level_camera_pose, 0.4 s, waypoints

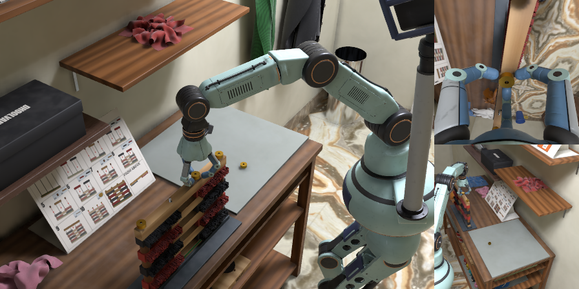R -69 1006 1141, 0 100 -1, 56 -1 -83, 32, tips 0 -24 133, 20 12 132, -21 12 133. Base. Camera 1289, 0 61 79, 100 1 0
R483751535500600499556499417032t500500500i500500500m500500500 B500500500

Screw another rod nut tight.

R483751535500600499600500492022t500505500i496497500m504497500
